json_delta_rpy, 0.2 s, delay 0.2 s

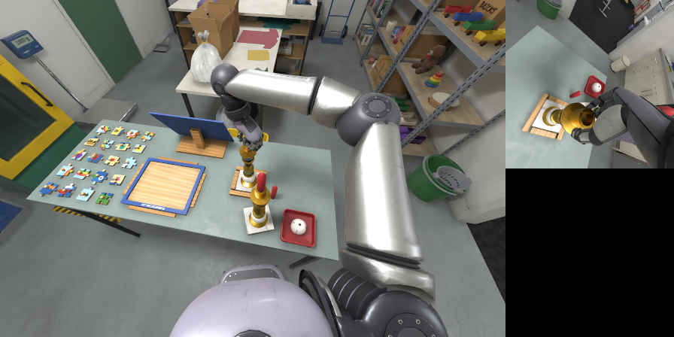R 488 -26 264, 17 22 -96, -59 -76 -28, 26, tips 13 13 104, 13 66 105, 5 37 62, -8 34 55. Base. Head -5 57. Camera 121 -7 680, 55 -5 -84, -9 -100 0

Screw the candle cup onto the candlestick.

{"arm": {"grip": 0.03, "thumb": {"thumb_x": 0.9, "thumb_y": 1.0, "thumb_z": -1.9}, "index": {"index_x": 0.7, "index_y": -1.6, "index_z": -1.9}, "middle": {"middle_x": 0.0, "middle_y": 0.0, "middle_z": -2.1}, "ring": {"ring_x": 0.0, "ring_y": 0.0, "ring_z": -2.1}}}
